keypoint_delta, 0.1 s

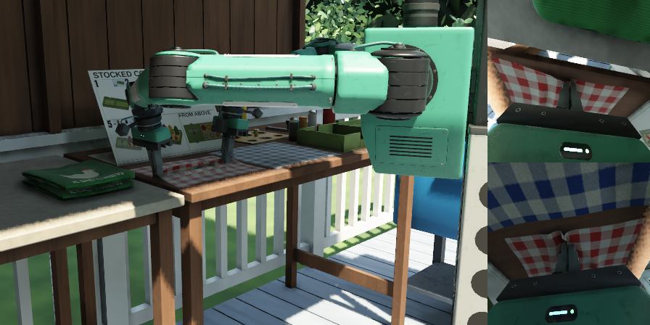R -52 328 1556, -13 99 -12, 68 0 -73, 2. L -227 328 1395, 12 98 12, -71 0 70, 2. Base. Camera 1142, 0 21 98, 100 0 0

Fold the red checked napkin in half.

R499500501505501496499501503 L499500501503500496497500502 B500500500
